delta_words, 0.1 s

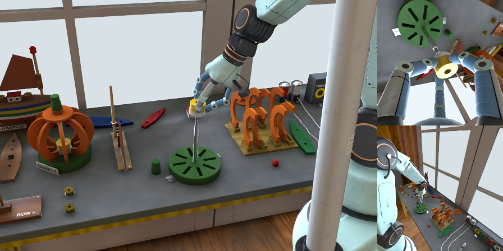R 54 521 886, -44 90 -1, -90 -44 -2, 31, tips 0 -13 145, 24 13 146, -26 14 146. Base. Camera 737, 2 55 83, 100 -3 0

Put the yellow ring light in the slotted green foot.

R near 1 tipright 1 close 15t500505497i489495496m512496496 B500500500
